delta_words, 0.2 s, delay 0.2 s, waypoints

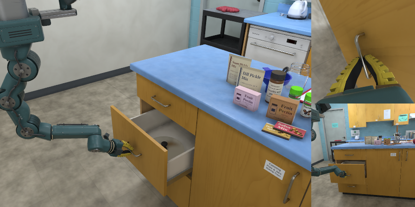R -138 909 1069, 65 58 49, 47 -81 35, 6. Base. Camera 1024, 0 50 87, 100 0 0

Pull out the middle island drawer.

R left 61 down 1 near 45 tipleft 1 close 6 B500500500
